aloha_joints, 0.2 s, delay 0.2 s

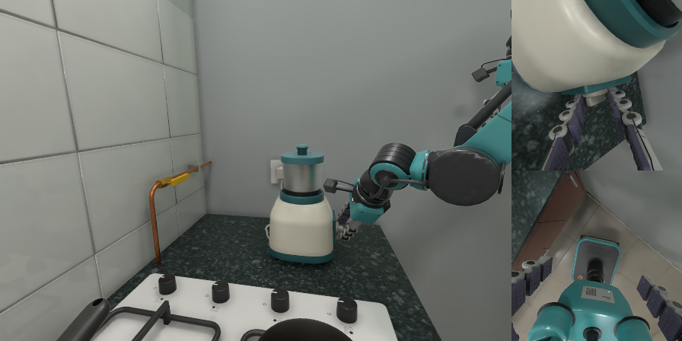R joints -33 7 91 0 90 33, 423 79 301, 0 0 -100, 0 -100 0, 116. L joints 36 22 146 29 58 27, 537 413 77, 67 -2 -75, 70 -32 64, 34. Torso joints 175. Camera -31 744 361, 96 -18 -20, -19 -98 -3
[0.620, 0.381, 2.552, 0.500, 1.014, 0.467, 0.29, -0.581, 0.118, 1.589, -0.001, 1.571, 0.580, 1.00, 0.175]

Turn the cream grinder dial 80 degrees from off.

[0.480, 0.355, 2.359, 0.124, 1.147, 0.670, 0.00, -0.581, 0.118, 1.589, -0.001, 1.571, 0.580, 1.00, 0.175]
